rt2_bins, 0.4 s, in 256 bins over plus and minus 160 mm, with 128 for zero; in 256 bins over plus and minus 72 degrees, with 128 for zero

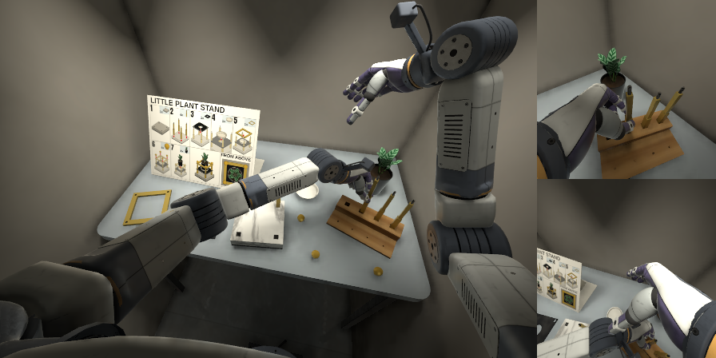R 620 -81 1212, 0 53 -85, 100 0 0, 96, tips 15 -12 123, 21 106 124, 4 106 125, -13 107 122, -28 104 102. L 592 -209 934, -25 -57 -78, -91 41 0, 2, tips 15 -34 124, 16 -58 125, 7 -44 66, -10 -40 59, -20 -38 56. Base. Camera 127 15 1479, 65 13 -75, 19 -98 0

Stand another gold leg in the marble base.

0 128 128 128 128 128 128 0 128 128 128 128 128 128 128 128 128 128 128 128 128 128 128 117 148 145 128 128 135 255 128 128 128 128 128 128 128 128 128 128 128 128 128 128 128 128 128 128
